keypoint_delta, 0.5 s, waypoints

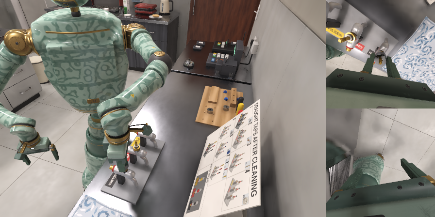R -539 738 547, 0 100 0, -97 0 -24, 110. L -119 525 380, 0 100 0, 2 0 -100, 32. Base. Camera 1561, 1 61 79, 100 -2 0

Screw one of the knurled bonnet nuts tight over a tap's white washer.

R500499500 L500508500489500510509500491 B500500500
